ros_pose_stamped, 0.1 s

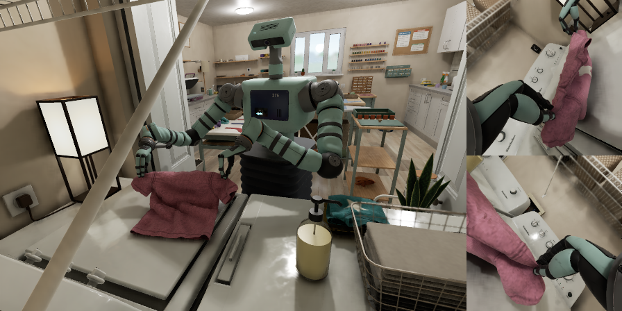R 596 -260 132, 43 18 -88, 72 52 46, 0, tips 14 32 106, 18 44 106, 6 42 107. L 460 19 132, 36 1 -93, -89 32 -34, 0, tips 13 -31 105, 19 -42 106, 2 -41 105. Base. Camera 1015 464 470, -76 -55 -35, -57 82 -6
right_pose: {position: {x: 0.5957, y: -0.2601, z: 0.1317}, orientation: {x: 0.452, y: 0.859, z: 0.187, w: 0.152}}
right_gripper: {position: 0.0000}
right_thumb: {thumb_x: 0.0136, thumb_y: 0.0316, thumb_z: 0.1056}
right_index: {index_x: 0.0182, index_y: 0.0435, index_z: 0.1059}
right_middle: {middle_x: 0.0059, middle_y: 0.0421, middle_z: 0.1069}
left_pose: {position: {x: 0.4602, y: 0.0187, z: 0.1319}, orientation: {x: -0.576, y: 0.797, z: -0.102, w: 0.152}}
left_gripper: {position: 0.0000}
left_thumb: {thumb_x: 0.0132, thumb_y: -0.0309, thumb_z: 0.1053}
left_index: {index_x: 0.0191, index_y: -0.0423, index_z: 0.1056}
left_middle: {middle_x: 0.0019, middle_y: -0.0414, middle_z: 0.1055}
base: {forward: 0.0000, left: 0.0000, turn_left: 0.000}

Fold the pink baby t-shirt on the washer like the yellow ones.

right_pose: {position: {x: 0.5948, y: -0.2605, z: 0.1306}, orientation: {x: 0.452, y: 0.858, z: 0.188, w: 0.153}}
right_thumb: {thumb_x: 0.0159, thumb_y: 0.0599, thumb_z: 0.0927}
right_index: {index_x: 0.0164, index_y: 0.0264, index_z: 0.0978}
right_middle: {middle_x: 0.0039, middle_y: 0.0310, middle_z: 0.1009}
left_pose: {position: {x: 0.4593, y: 0.0188, z: 0.1310}, orientation: {x: -0.576, y: 0.797, z: -0.103, w: 0.153}}
left_thumb: {thumb_x: 0.0154, thumb_y: -0.0570, thumb_z: 0.0939}
left_index: {index_x: 0.0155, index_y: -0.0247, index_z: 0.0970}
left_middle: {middle_x: 0.0039, middle_y: -0.0336, middle_z: 0.1011}
